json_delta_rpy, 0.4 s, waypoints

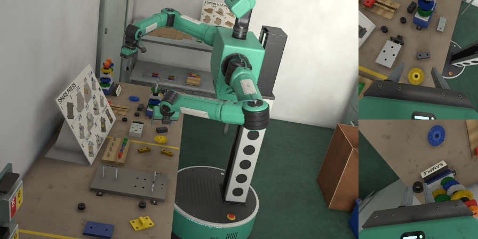R 604 -173 933, 9 -4 -99, 43 90 0, 27. L 390 338 882, 8 -57 -82, -99 -14 0, 73. Base. Camera 488 2007 1771, -9 -89 -46, -99 3 15

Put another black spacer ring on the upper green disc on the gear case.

{"right": {"position": {"x": -58.7, "y": 67.5, "z": 33.8}, "rotation": {"roll": 0.1, "pitch": 0.5, "yaw": -16.9}, "grip": 0.00}, "left": {"position": {"x": -6.1, "y": 41.4, "z": -27.1}, "rotation": {"roll": 0.4, "pitch": 0.5, "yaw": -2.6}}, "base": {"forward": 0.0, "left": 0.2, "turn_left": 0.0}}
